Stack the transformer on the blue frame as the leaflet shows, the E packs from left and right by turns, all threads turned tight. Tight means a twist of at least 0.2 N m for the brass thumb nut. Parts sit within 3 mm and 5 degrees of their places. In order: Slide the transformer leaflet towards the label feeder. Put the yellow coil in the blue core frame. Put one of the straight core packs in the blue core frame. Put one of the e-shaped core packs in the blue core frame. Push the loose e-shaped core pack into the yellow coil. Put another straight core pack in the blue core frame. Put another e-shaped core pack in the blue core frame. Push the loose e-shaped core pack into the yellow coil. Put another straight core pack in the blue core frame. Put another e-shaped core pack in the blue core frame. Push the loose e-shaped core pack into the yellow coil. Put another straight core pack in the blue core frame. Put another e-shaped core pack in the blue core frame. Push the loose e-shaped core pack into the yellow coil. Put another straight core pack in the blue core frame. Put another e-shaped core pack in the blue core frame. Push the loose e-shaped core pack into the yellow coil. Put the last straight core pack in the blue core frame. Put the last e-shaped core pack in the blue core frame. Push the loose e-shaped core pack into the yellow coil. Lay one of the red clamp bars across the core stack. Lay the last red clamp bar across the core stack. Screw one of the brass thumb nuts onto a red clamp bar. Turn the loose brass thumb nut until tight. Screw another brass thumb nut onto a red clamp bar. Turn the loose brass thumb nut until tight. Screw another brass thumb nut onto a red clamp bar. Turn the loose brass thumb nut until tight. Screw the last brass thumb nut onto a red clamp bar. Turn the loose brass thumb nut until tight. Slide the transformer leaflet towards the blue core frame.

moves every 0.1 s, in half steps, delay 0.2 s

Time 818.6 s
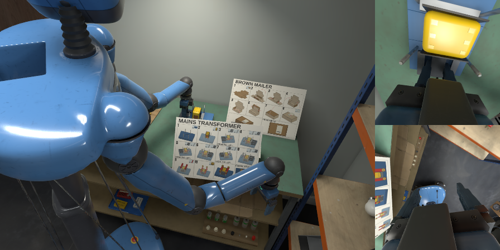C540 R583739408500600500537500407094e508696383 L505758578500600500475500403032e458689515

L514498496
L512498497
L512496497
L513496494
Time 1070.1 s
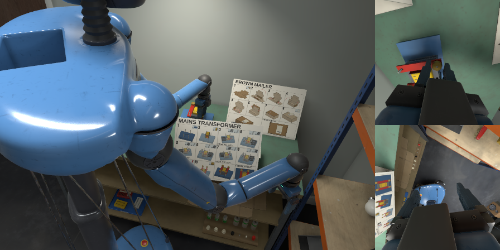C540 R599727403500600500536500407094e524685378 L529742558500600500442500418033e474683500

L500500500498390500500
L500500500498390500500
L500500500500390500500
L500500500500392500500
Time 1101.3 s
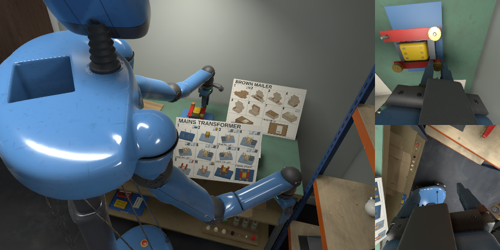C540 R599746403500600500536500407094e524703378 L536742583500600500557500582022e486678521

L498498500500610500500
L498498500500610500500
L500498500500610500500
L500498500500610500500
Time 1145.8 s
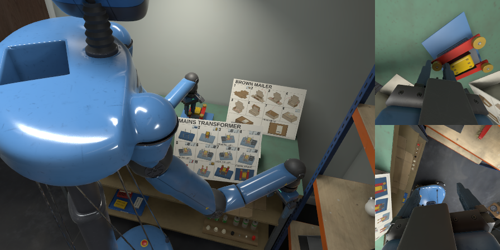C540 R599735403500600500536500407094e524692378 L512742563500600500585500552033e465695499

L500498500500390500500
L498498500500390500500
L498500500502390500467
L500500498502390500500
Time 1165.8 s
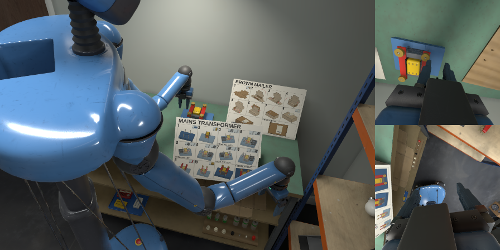C540 R590735405500600500536500407094e514692381 L503734565500600500403500523032e455694503

B462527500
B459528501
B457530501
B456531501
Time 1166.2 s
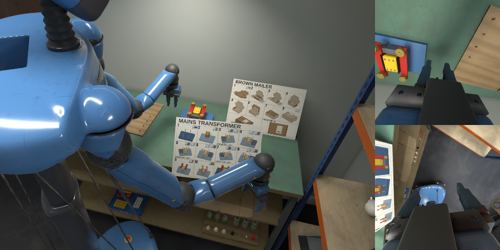C540 R570735410500600500537500407094e496692385 L483734570500600500403500523032e437694508

B455532500
B454533500
B453533500
B453533501
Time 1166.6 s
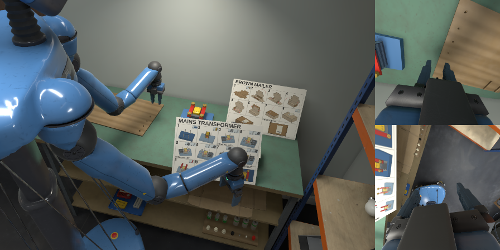C540 R547735416500600500537500407094e472692391 L459734576500600500403500523032e413694513

B454533501
B455532500
B456531500
B458529501
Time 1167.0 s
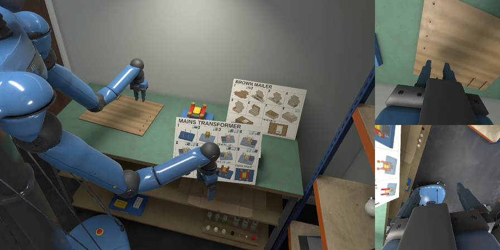C540 R522735422500600500537500407094e448692397 L434734582500600500403500522032e388694519

B461527501
B464525500
B467524500
B470521500
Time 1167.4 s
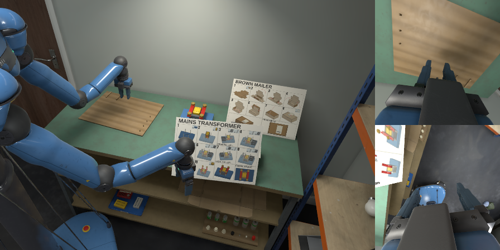C540 R502735427500600500537500407094e426692402 L413734587500600500403500522032e366694525

B474518501
B478515501
B483513500
B487510500
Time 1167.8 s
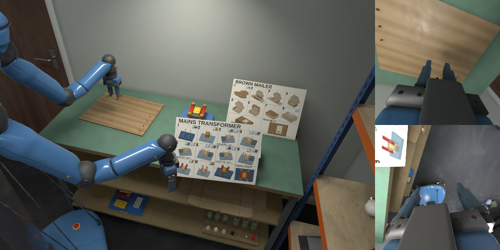C540 R483735432500600500537500407094e409692406 L395734592500600500402500522032e350694528

B492506500
B496502500
hold
hold
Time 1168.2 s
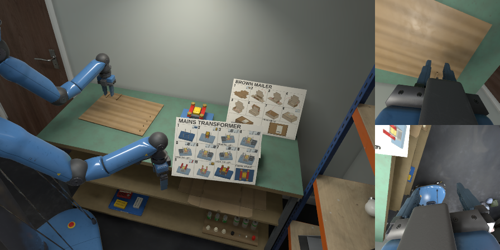C540 R476735434500600500537500407094e402692408 L388734594500600500402500522032e342694530

hold
hold
hold
L526504489500492494538
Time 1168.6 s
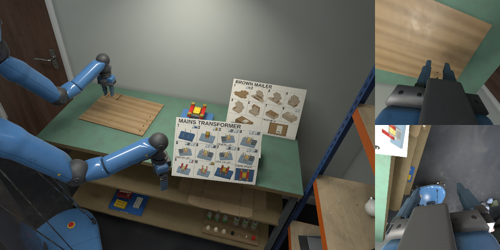C540 R476735433500600500537500407094e402692408 L388734593500600500402500522032e342694530

L561510474501482487500
L586512462500474482500
L602514452498468479500
L608512444495466476500
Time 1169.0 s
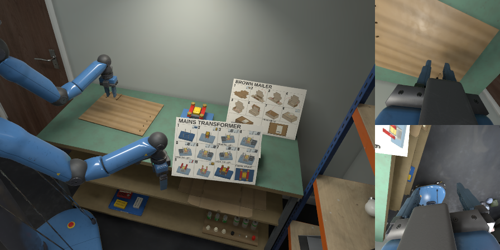C540 R476735434500600500537500407094e402692408 L394735591505600500401505516036e344694529

L604510438492466476500
L599508436489464476500
L597508431483464477500
L592506425480466477500
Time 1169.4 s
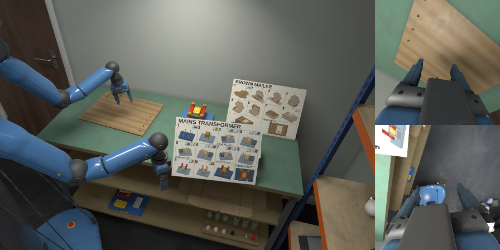C540 R476735434500600500537500407094e402692408 L417738579521598500403521490070e348694524

L591502420479464478500
L588502415475464480500
L583500411471466482500
L579496407468466482500
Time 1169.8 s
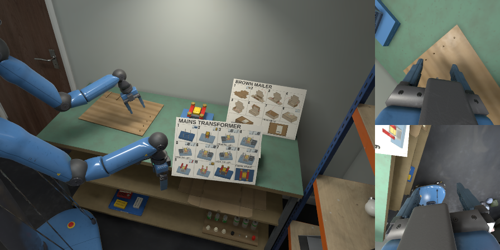C540 R476735434500600500537500407094e402692408 L438739562538593495414533461070e351695519

L575496406465464485500
L567494402463464488500
L566492398460466488500
L560492395456466490500
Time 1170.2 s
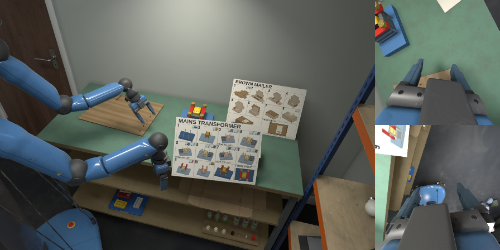C540 R476735434500600500537500407094e402692408 L455739542551585486433529432070e355695513

L556492394453466492500
L550490391452466497500
L545488390450468498500
L540488390446468500500
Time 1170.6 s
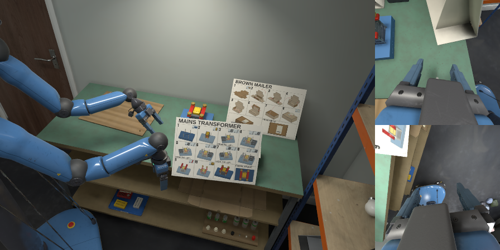C540 R476735434500600500537500407094e402692408 L469737519562574475455507411070e357695507

L534488393446470503500
L525490412455476505500
L518492435465482503500
L511494458477488501500
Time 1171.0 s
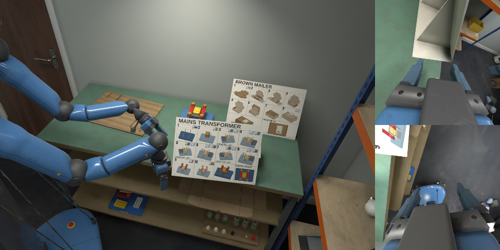C540 R476735434500600500537500407094e402692408 L478735495569562464478470407070e359695501

L504496474486492501500
L503498484492496500500
L502498491496498502500
hold
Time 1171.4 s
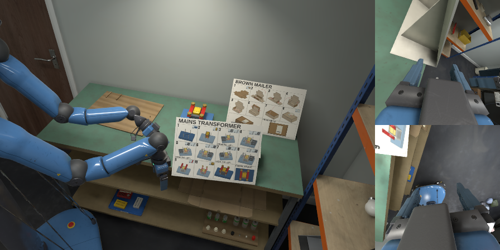C540 R476735434500600500537500407094e402692408 L481734485572557460488453412070e359695498

hold
hold
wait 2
L518500500
L538500499
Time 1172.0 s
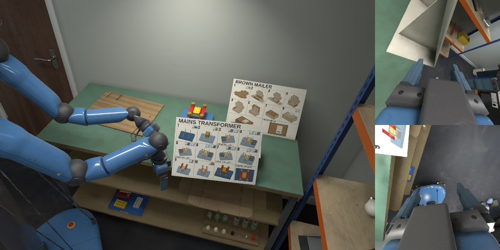C540 R476735434500600500537500407094e402692408 L481734483572556459490450414070e360695498

L549498496
L554500494
L551500495499500499500
L542498495
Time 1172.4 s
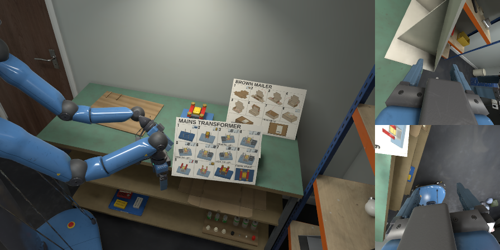C540 R476735434500600500537500407094e402692408 L488734483572556459490450414070e367690498

L522498496
hold
hold
L499500501500500500460
